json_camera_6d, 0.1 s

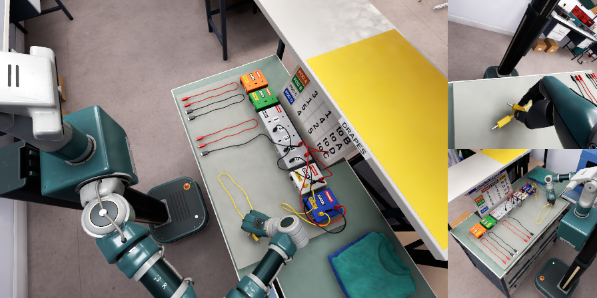R 100 306 791, 2 46 89, -92 -33 19, 0, tips 15 39 125, 15 60 126, 6 45 62, -10 42 56, -22 41 51. Base. Camera 1723, -5 -38 -92
{"arm": {"position": [0.100, 0.306, 0.791], "rotation": [-0.381, 0.824, -0.419, -0.924, -0.329, 0.194], "gripper": 0.000, "thumb": [0.015, 0.039, 0.125], "index": [0.015, 0.060, 0.126], "middle": [0.006, 0.045, 0.062], "ring": [-0.010, 0.042, 0.056], "little": [-0.022, 0.041, 0.051]}, "base": [0.000, 0.000, 0.000]}

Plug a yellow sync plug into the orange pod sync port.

{"arm": {"position": [0.085, 0.301, 0.794], "rotation": [-0.578, 0.728, -0.369, -0.816, -0.519, 0.255], "gripper": 0.000, "thumb": [0.017, 0.054, 0.119], "index": [0.019, 0.040, 0.118], "middle": [0.006, 0.045, 0.062], "ring": [-0.010, 0.042, 0.056], "little": [-0.021, 0.041, 0.052]}, "base": [0.000, 0.000, 0.000]}
